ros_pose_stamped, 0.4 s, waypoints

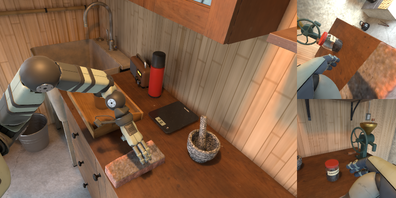R 492 -82 262, 14 75 -65, 99 -10 9, 81, tips 13 -10 103, 18 89 104, 3 90 105, -11 90 102. L 488 284 91, 12 6 -99, -75 66 -5, 81, tips 12 31 89, 18 -110 90, 3 -110 91, -11 -111 87. Camera 587 -186 705, -10 79 -61, 98 19 8
right_pose: {position: {x: 0.4924, y: -0.0820, z: 0.2621}, orientation: {x: -0.660, y: -0.622, z: -0.339, w: 0.249}}
right_gripper: {position: 0.0806}
right_thumb: {thumb_x: 0.0125, thumb_y: -0.0103, thumb_z: 0.1033}
right_index: {index_x: 0.0178, index_y: 0.0890, index_z: 0.1043}
right_middle: {middle_x: 0.0033, middle_y: 0.0896, middle_z: 0.1053}
right_ring: {ring_x: -0.0106, ring_y: 0.0899, ring_z: 0.1022}
left_pose: {position: {x: 0.4879, y: 0.2842, z: 0.0908}, orientation: {x: -0.411, y: 0.909, z: 0.001, w: 0.065}}
left_gripper: {position: 0.0806}
left_thumb: {thumb_x: 0.0124, thumb_y: 0.0308, thumb_z: 0.0889}
left_index: {index_x: 0.0177, index_y: -0.1103, index_z: 0.0898}
left_middle: {middle_x: 0.0032, middle_y: -0.1104, middle_z: 0.0907}
left_ring: {ring_x: -0.0108, ring_y: -0.1112, ring_z: 0.0875}

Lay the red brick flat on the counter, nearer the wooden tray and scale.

right_pose: {position: {x: 0.4920, y: -0.0823, z: 0.2624}, orientation: {x: -0.660, y: -0.623, z: -0.339, w: 0.248}}
left_pose: {position: {x: 0.4912, y: 0.2821, z: 0.0877}, orientation: {x: -0.399, y: 0.914, z: 0.010, w: 0.068}}
left_thumb: {thumb_x: 0.0125, thumb_y: 0.0309, thumb_z: 0.0888}
left_index: {index_x: 0.0177, index_y: -0.1099, index_z: 0.0893}
left_middle: {middle_x: 0.0032, middle_y: -0.1106, middle_z: 0.0903}
left_ring: {ring_x: -0.0106, ring_y: -0.1114, ring_z: 0.0880}
